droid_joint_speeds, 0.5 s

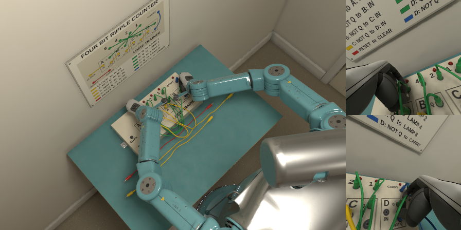R joints 68 21 -83 76 26 -75 103, 608 -133 66, 12 14 -98, 82 -58 2, 0, tips 18 37 104, 19 55 105, 7 44 68. L joints 68 10 -76 55 30 -57 75, 654 70 66, 6 -17 -98, -97 -26 -2, 0, tips 16 -37 103, 19 -55 105, 7 -43 67. Torso joints 340. Base. Camera 151 345 1387, 27 -26 -93, -69 -73 0

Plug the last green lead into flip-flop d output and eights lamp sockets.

[0.04, 0.06, 0.04, 0.14, -0.01, -0.08, 0.01, 1.00, -0.002, -0.019, 0.009, -0.004, 0.023, 0.008, -0.002, -0.002, 0.007, 0.03, 0.08, 0.03, 0.18, -0.02, -0.09, 0.04, 0.99, -0.001, 0.012, 0.004, -0.003, -0.018, 0.004, -0.002, -0.003, 0.009, 0.000, 0.000, 0.000, 0.000]
